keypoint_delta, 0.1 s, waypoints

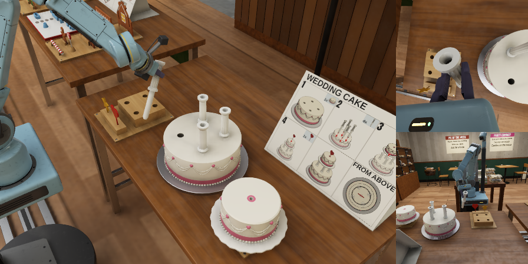R -129 602 998, 42 73 54, 79 0 -62, 21. Camera 854, 0 65 76, 100 1 0

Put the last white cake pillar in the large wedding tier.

R513490421536459517503459544
